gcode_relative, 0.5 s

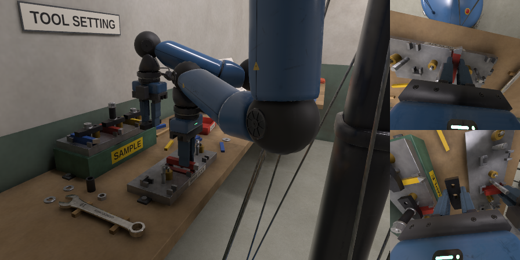R 439 4 136, 0 0 -100, -100 0 0, 27. L 280 64 67, 0 0 -100, 0 100 0, 15. Base. Camera -16 622 375, 41 -85 -33, -89 -45 3

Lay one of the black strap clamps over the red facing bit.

T1 G91 G1 X0.0 Y0.0 Z0.0 A0.0 B0.0 C0.0 S18.5
T2 G91 G1 X2.0 Y-2.5 Z-6.6 A0.0 B0.0 C0.0 S8.5
